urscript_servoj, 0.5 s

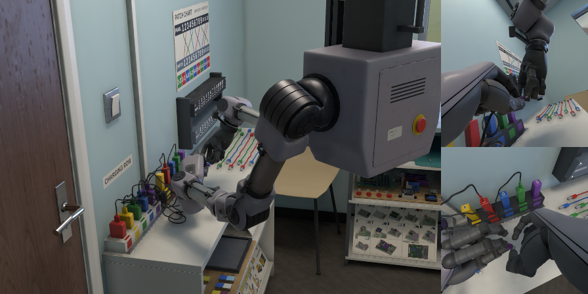R joints 51 -15 48 11 -79 28, 668 -25 103, -34 52 -78, 91 -3 -41, 9, tips 15 29 109, 22 63 110, 5 44 74, -11 40 66, -27 37 60. L joints 25 -5 63 109 -42 -95, 668 -3 108, 60 -71 -38, -42 12 -90, 6, tips 22 -38 125, 21 -52 120, 5 -66 125, -11 -32 67, -26 -32 61. Torso joints 457. Base. Camera -715 990 785, 75 -58 -34, -62 -79 -3
servoj([0.8862, -0.2553, 0.8359, 0.1923, -1.3772, 0.4833]) # right
rq_move(230) # right
set_thumb([0.015, 0.029, 0.109]) # right
set_index([0.022, 0.063, 0.110]) # right
set_middle([0.005, 0.044, 0.074]) # right
set_ring([-0.011, 0.040, 0.066]) # right
set_little([-0.027, 0.037, 0.060]) # right
servoj([0.4351, -0.0802, 1.1075, 1.8974, -0.7257, -1.6627]) # left
rq_move(240) # left
set_thumb([0.022, -0.038, 0.125]) # left
set_index([0.021, -0.052, 0.120]) # left
set_middle([0.005, -0.066, 0.125]) # left
set_ring([-0.011, -0.032, 0.067]) # left
set_little([-0.026, -0.032, 0.061]) # left
set_torso([0.457])
set_base([0.000, 0.000, 0.0000])

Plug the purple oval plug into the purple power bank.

servoj([0.8894, -0.1906, 0.8869, 0.2476, -1.4398, 0.4542]) # right
set_middle([0.005, 0.043, 0.074]) # right
set_ring([-0.012, 0.040, 0.066]) # right
set_little([-0.027, 0.037, 0.059]) # right
servoj([0.4337, -0.0790, 1.1102, 1.8957, -0.7256, -1.6600]) # left
rq_move(255) # left
set_thumb([0.027, -0.078, 0.102]) # left
set_index([0.020, -0.029, 0.105]) # left
set_ring([-0.011, -0.033, 0.067]) # left
set_little([-0.026, -0.033, 0.060]) # left
set_base([0.000, 0.000, -0.0001])
